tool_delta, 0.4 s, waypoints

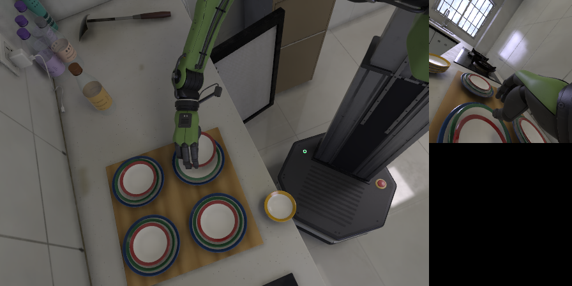R -144 761 303, -4 88 -48, -6 -48 -87, 23, tips 15 27 125, 24 66 125, 6 65 125, -10 40 66. Base. Camera 1254, -10 90 42, 99 11 0

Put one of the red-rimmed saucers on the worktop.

R509415442487517473499t500501500r500500500 B500500500
